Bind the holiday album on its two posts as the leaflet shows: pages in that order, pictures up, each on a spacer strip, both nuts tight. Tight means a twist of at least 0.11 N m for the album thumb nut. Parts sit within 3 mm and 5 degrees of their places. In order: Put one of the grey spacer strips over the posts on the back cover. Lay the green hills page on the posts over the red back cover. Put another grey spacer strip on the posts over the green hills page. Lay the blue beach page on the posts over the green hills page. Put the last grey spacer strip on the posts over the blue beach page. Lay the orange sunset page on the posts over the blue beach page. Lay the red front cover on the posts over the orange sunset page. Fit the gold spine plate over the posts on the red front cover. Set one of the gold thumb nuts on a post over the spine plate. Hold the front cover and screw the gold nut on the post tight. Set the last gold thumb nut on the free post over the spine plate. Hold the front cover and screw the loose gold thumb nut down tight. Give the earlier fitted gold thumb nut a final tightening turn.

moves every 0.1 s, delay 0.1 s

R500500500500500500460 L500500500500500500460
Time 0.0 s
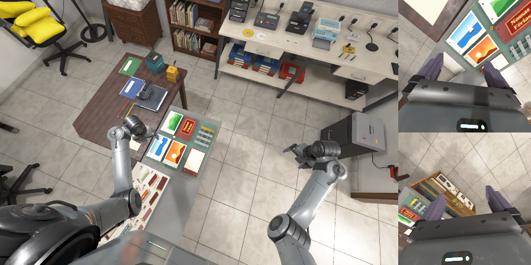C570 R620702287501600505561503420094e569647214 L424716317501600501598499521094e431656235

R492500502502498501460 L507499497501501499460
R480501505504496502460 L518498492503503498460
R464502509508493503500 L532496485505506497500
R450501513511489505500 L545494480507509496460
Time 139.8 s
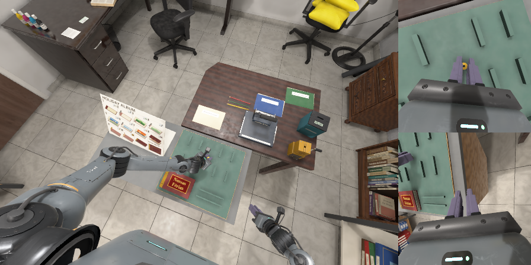C568 R574720232479585547589537474014e593618136 L519739301543583536565500424015e425637275

L495479498500499500500
L488477493500497500500
L476483484500495500500
L464491477499493501500
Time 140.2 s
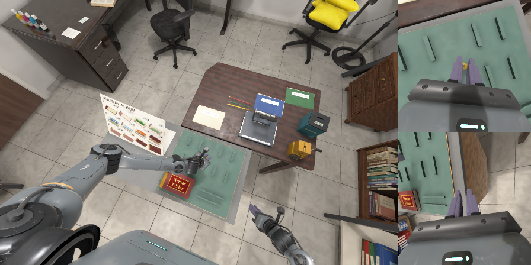C568 R574720232479585547589537474014e593618136 L515730299542583538567500426015e419634277

L458495474499492501500
L457497473500492500500
L457497473500492500500
L456497473500491501500
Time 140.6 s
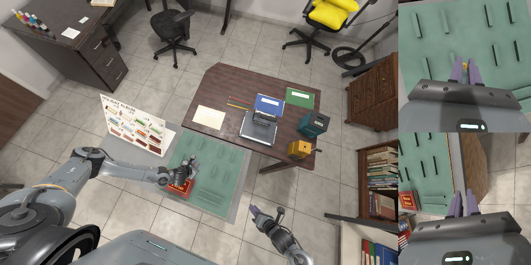C568 R574720232479585547589537474014e593618136 L497727287537583541575500434015e404632273

L457498473500491500500
L457499473500491500500
L457501474501492500500
L458503474501492500500
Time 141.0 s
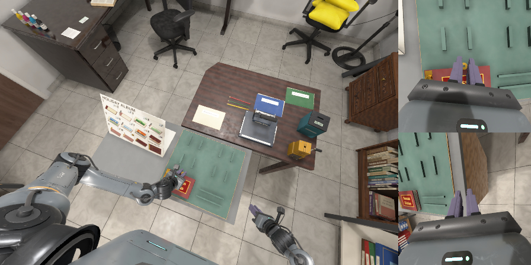C568 R573720232479585547589537474014e593618136 L478726275530584546584500445015e393629267

L458504473501491500500
L458504474501491500500
L458504474501492500500
L460504476501493500500
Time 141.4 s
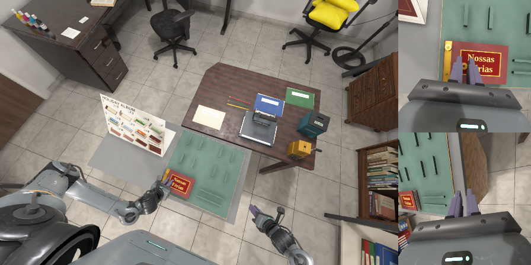C568 R574720232479586547589537474014e593618136 L459728263524583550590500457015e386628259

L469503481501494500500e493499489
L479502487501495500500
L490501494
L496501497
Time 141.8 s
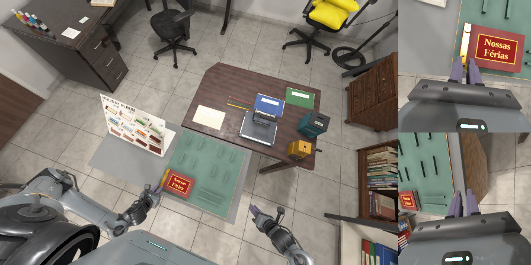C568 R574720232479585547589537474014e593618136 L447729255520582553593500464015e383628253

hold
hold
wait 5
L500500501
hold
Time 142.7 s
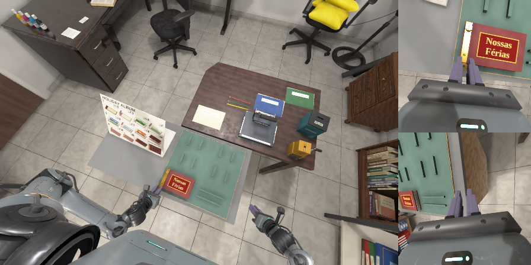C568 R573720232479585547589537474014e593618136 L446729255520582553593500464015e382628252

hold
hold
L502500505
L504501510
L506501515
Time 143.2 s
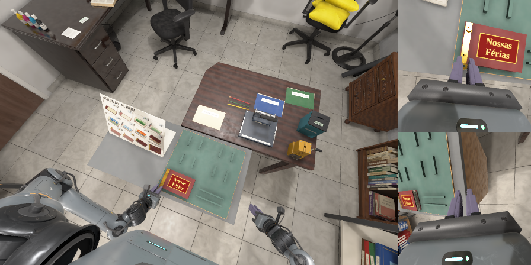C568 R573720232479586547589537474014e593618136 L447729256520582553593500464015e382628253

L506502516
L504503512
L501504505
L500504501
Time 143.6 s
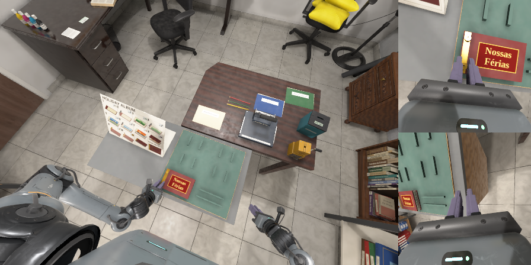C568 R574720232479585547589537474014e593618136 L449730262520582553593500464015e383627255

L501505500
L501504500
L500503500
hold
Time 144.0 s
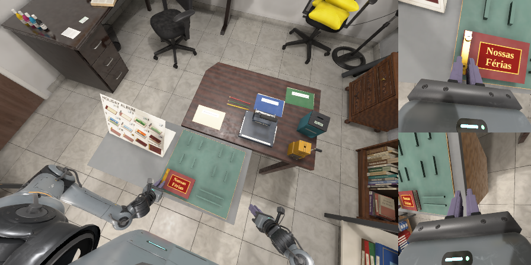C568 R574720232479586547589537474014e593618136 L449732262520582553593500464015e384628255

hold
L500500499500500500512
hold
hold
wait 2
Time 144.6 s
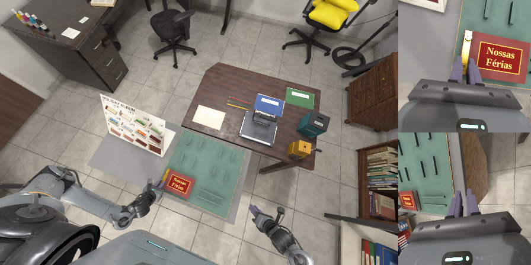C568 R574720232479585547589537474014e593618136 L449732262520582553593500464020e384628255

hold
R498500501 L500501501499500500500
R490501503 L500501500493500502500
R482501506499500501500 L500501500487500505500
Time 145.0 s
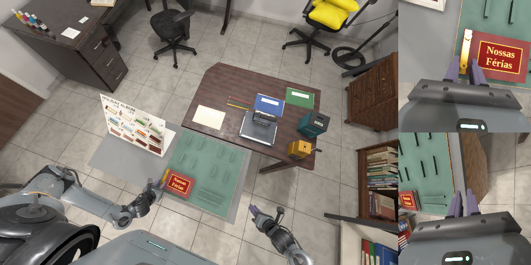C568 R573721232479586547589537474014e593619136 L449733262520584551593500464027e384628255

R477500508 L499501501484500506500
R476500508500501501500 L500501499483500507500
R475501507500501501500 L499501497483500507500
R473501507e484512502 L499501497483499506500
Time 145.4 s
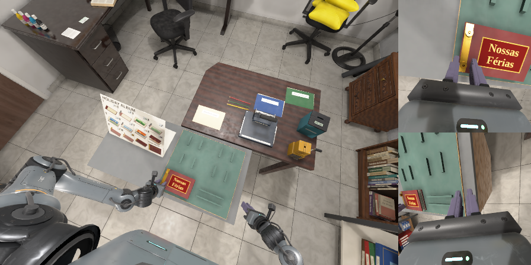C568 R562721235478586547588538473014e589622137 L449733261511595530593500464027e380621262

R471500510500500501500e482513503 L498502497482496506500
R469500510500500502500e482513504 L497502497482494506500
R467500511500501502500 L497501498485485505500
R461501512499501502500 L499500498491470503500
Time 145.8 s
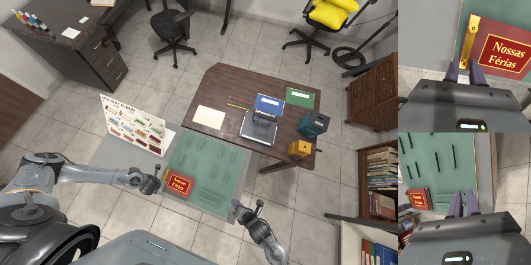C568 R549721240476585547588539472014e581628138 L448734260502600506596499472027e380620264

R455502513499501502500 L499501498496460501500
R454502513499501502500e471516510 L499501499499456500500
R454503513499500502500e470515511 L500500500499455500500
R456506514500500502500e471514513 L501500500500455500500
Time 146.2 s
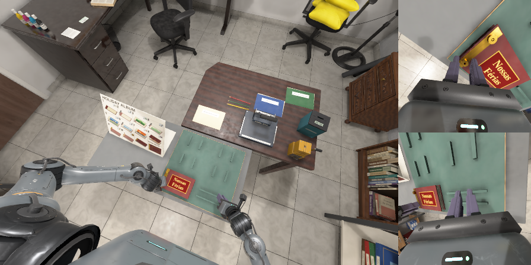C568 R529722245474585546586542471014e570635142 L448734260500600500595500532027e380623260

R456508514500501502500e471513515 L500500501500454500500
R455508514499501502500e472512517 L499500500500454500500
R455508513499500502500e472511518 L499500500500455500500
R457508514500501502500e473510519 L501500500500455500500
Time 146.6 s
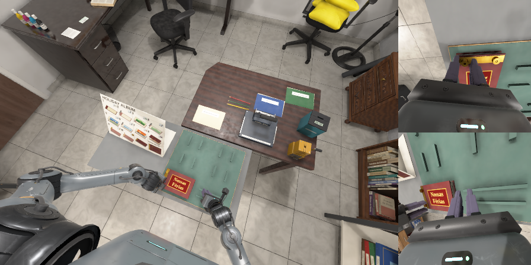C568 R509725251472585545584544470014e557641149 L448734260500600500551500586027e379625252

R457508513500501502500e473509520 L501500500500455500500
R457508513e473507521 L500500500500455500500
R464508511499500501500e477505519 L499500500500454500500
R476508507 L500500500500454500500
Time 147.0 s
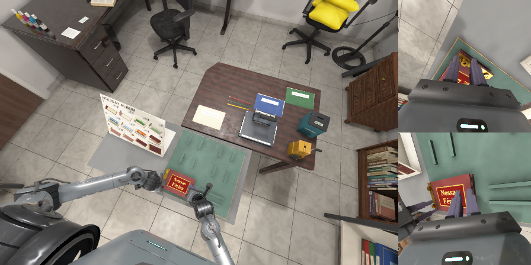C568 R490729257470584545583546469014e545645158 L448734260500600499484501599027e379628243

R489508503500500501500 L501501499500455500500
R497508501 L501501499500455500500
R500507500 L500500500500455500500
R500505500 L500500501500455500500
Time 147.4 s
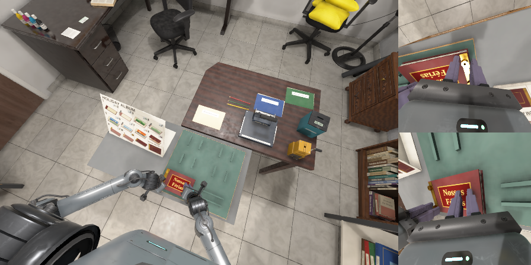C568 R485733258469584545583547469014e540646162 L448734260500600499423501564027e381631230

L500500500500455501500e512506469
L500500499500455501500
L500500501501455500500
L500500500501455500500
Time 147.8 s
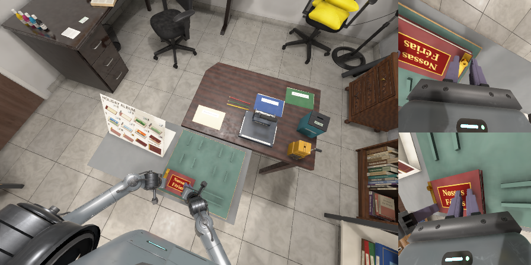C568 R485733258469584545583547469013e540646163 L448734260500600499400500499027e387634215

L500499500500455500500
L500499500500455500500
L500500500500456501500e524503474
L500500500501456501500
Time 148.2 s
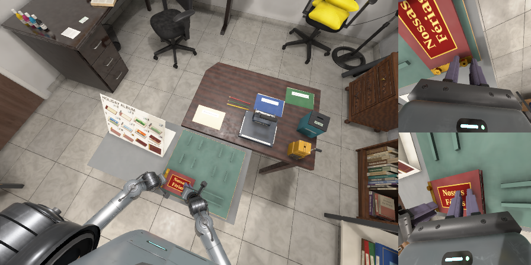C568 R485733258469584545583547469013e540646163 L448734260500600499425500434027e398636199

L500500501501455500500
L500500500500455500500
L500500500500456500500e529500483
L499500501501456500500
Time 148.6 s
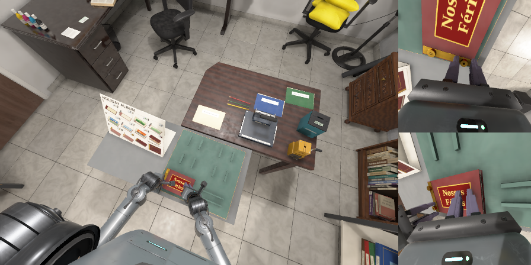C568 R485733258469584545583547469013e540646163 L448734260500600499485499401027e412636189

L499500501500455501500
L500500500500455501500
L500500500500456500500e530499492
L500500500500456500500e517499496
